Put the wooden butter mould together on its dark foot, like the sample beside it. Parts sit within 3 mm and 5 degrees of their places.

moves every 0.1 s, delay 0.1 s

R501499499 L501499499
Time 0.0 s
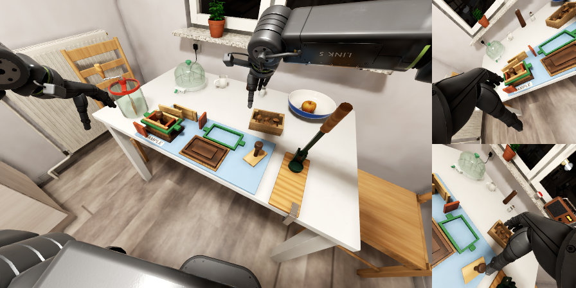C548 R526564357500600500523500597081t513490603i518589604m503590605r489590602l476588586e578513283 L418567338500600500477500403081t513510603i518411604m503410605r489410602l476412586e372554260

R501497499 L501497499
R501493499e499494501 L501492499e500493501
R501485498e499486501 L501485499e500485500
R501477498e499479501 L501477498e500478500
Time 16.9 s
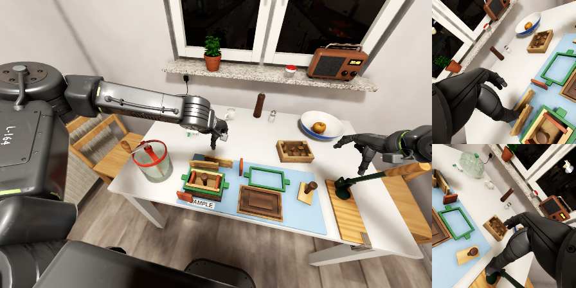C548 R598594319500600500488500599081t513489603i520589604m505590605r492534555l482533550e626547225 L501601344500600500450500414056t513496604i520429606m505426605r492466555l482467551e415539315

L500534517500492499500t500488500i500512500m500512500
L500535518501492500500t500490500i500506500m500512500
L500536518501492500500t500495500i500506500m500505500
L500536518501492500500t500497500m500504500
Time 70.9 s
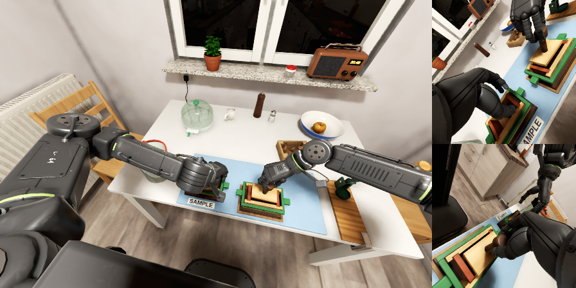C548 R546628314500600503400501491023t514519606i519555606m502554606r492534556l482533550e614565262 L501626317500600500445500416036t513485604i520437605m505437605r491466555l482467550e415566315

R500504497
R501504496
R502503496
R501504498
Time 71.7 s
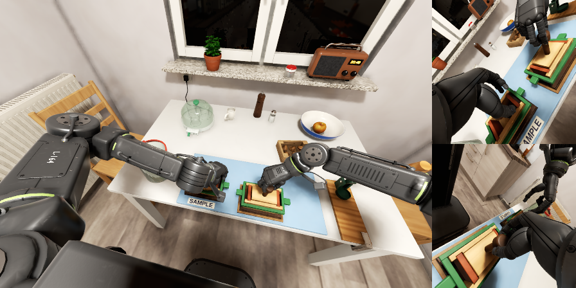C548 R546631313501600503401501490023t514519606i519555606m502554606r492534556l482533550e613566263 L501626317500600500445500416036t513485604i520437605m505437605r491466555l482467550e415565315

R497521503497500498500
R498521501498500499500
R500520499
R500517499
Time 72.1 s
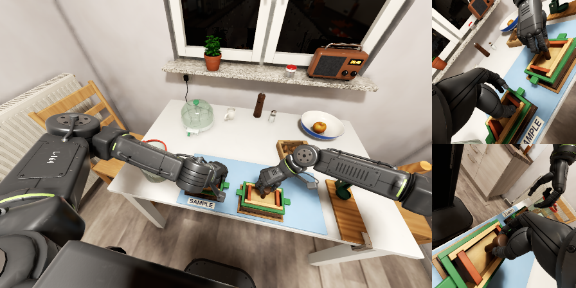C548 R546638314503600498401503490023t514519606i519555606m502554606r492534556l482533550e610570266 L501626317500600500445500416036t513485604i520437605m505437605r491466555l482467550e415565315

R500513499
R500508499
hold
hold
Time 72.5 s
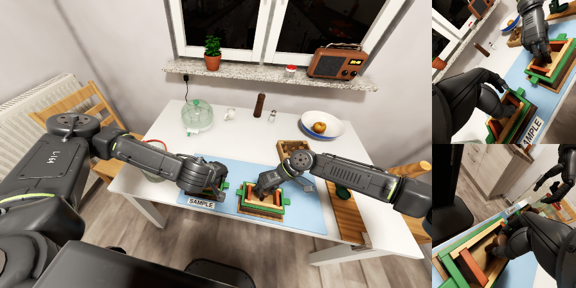C548 R546644314503600497401503490023t514519606i519555606m502554606r492534556l482533550e609572266 L501626317500600500445500416036t513485604i520437605m505437605r491466555l482467550e415565315

R500492499e501494501
R500483499e502489502
R500475499
R500472499
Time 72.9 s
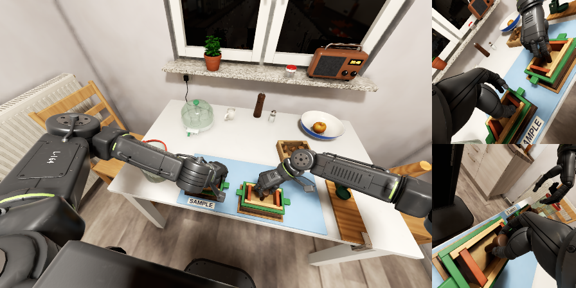C548 R546643314503600497401503490023t514519606i519555606m502554606r492534556l482533550e610571266 L501626317500600500445500416036t513485604i520437605m505437605r491466555l482467550e415565315

R499470499
R499471499
R499477498502502501500
R499484497504504503500
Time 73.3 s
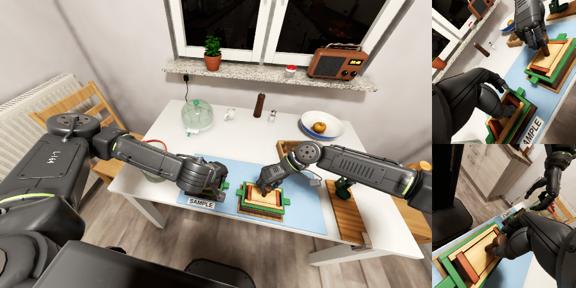C548 R546633314503600497401503490023t514519606i519555606m502554606r492534556l482533550e612566266 L501626317500600500445500416036t513485604i520437605m505437605r491466555l482467550e415565315

R500491497504504503500
hold
hold
R499499499
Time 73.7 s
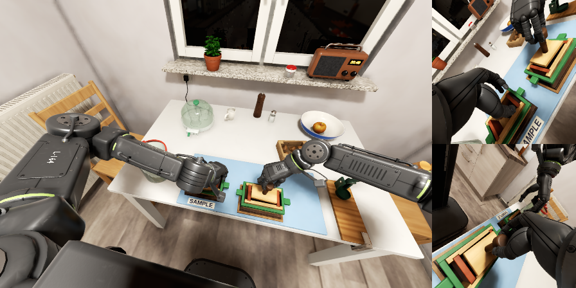C548 R546629314500600501400500494023t514519606i519555606m502554606r492534556l482533550e614565263 L501626317500600500445500416036t513485604i520437605m505437605r491466555l482467550e415565315

hold
hold
R500500499501498500500
R500501498501496500500
R500503498501496500500
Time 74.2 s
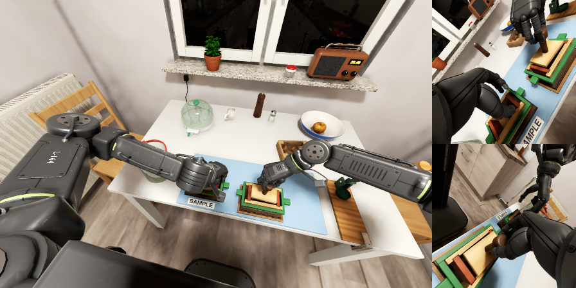C548 R546628314500600501400500494023t514519606i519555606m502554606r492534556l482533550e614565262 L501626317500600500445500416036t513485604i520437605m505437605r491466555l482467550e415565315

R500503498
R501503497
R501503496
R501504497500500499500
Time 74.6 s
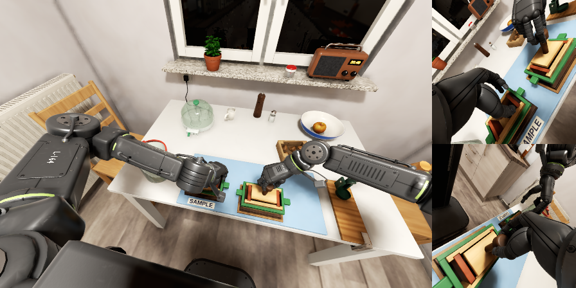C548 R546630314500600502401500490023t514519606i519555606m502554606r492534556l482533550e614566262 L501626317500600500445500416036t513485604i520437605m505437605r491466555l482467550e415565315

R500505499
R498509501498500499500
R497514503496500498500
R497519503496500498500e489507513
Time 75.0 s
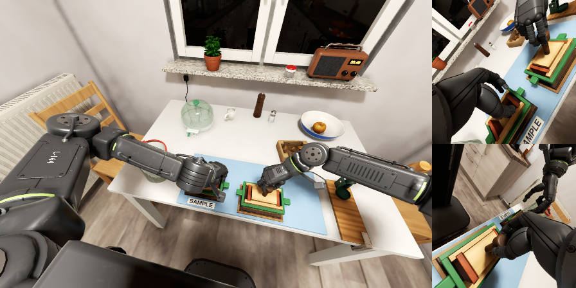C548 R546631313501600502401501490023t514519606i519555606m502554606r492534556l482533550e613567263 L501626317500600500445500416036t513485604i520437605m505437605r491466555l482467550e415565315

R498521503496500498500e490508511
R499521501e492510507
R500520500e494510504
R500517499e495508503
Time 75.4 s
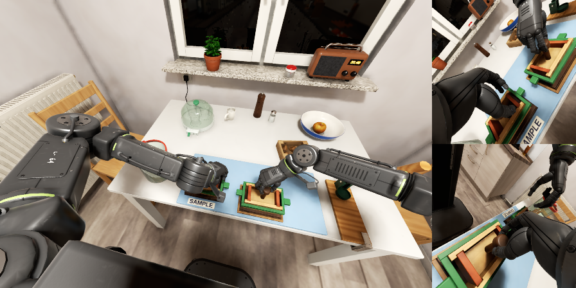C548 R546638314503600497401502490023t514519606i519555606m502554606r492534556l482533550e610570266 L501626317500600500445500416036t513485604i520437605m505437605r491466555l482467550e415566315

R500513499
R499508499
R499503499
hold
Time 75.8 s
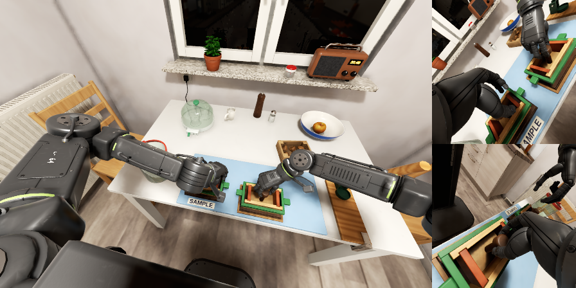C548 R546645314503600496401503490023t514519606i519555606m502554606r492534556l482533550e609572267 L501626317500600500445500416036t513485604i520437605m505437605r491466555l482467550e415566315

hold
R500499499t498503500i500495499m501499500
Rt500499500i500499500m500499500
R500498499i500501500m500501500
Rt500500499i499502500m499501500
R500496499t500499500i499503500m500502500
R499493499t500498500i500503500m500503500
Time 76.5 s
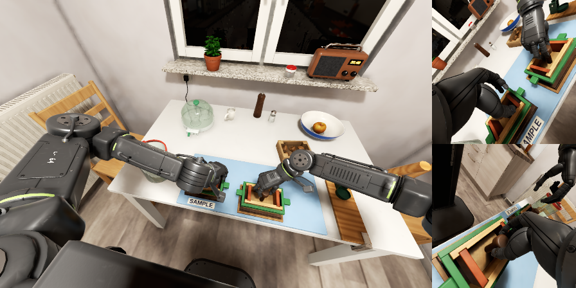C548 R546644314503600497401503490028t514516605i518557606m501556606r492534556l482533550e609572267 L501626317500600500445500416036t513485604i520437605m505437605r491466555l482467550e415566315

R501486498t499494499i500508499m501508499
R504478497t499492499i501511499m502512499
R516468491t499495499i501509499m503509499
R528462484501500501500t499499500
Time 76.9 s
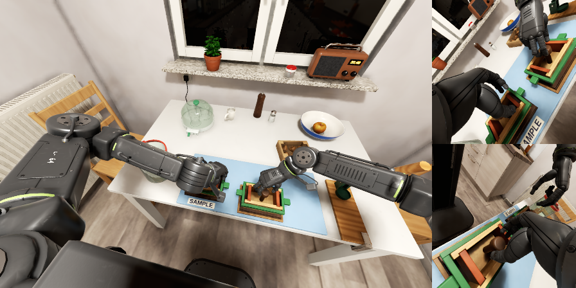C548 R547639314503600497401503490044t513510605i519567606m503566605r492534556l482533550e610570266 L501626317500600500445500416036t513485604i520437605m505437605r491466555l482467550e415566315

R541462476i501501500e528478461
R549466472502500501500m501501500e528479453
R553471470501500501500e525480450
R551475472501500502500
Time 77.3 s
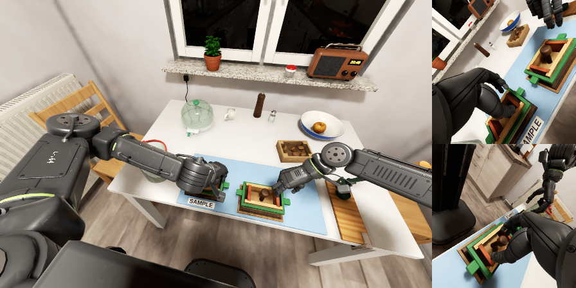C548 R561626306502600499400502490046t513510605i520569605m505569605r492534556l482533550e619563254 L501626317500600500445500416036t513485604i520437605m505437605r491466555l482467550e415566315

R541481476
R530486483
R517492490500500500500
hold
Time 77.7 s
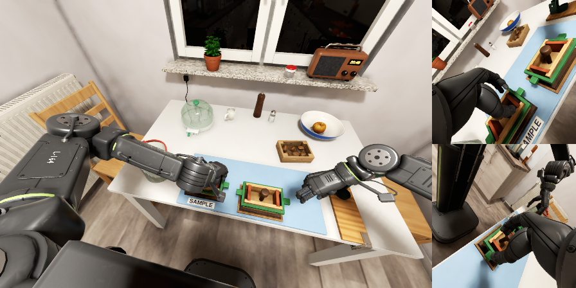C548 R575620299500600500400500490046t513510605i520569605m505569605r492534556l482533550e624558239 L501626317500600500445500416036t513485604i520437605m505437605r491466555l482467550e415565315

R501499498
hold
hold
hold
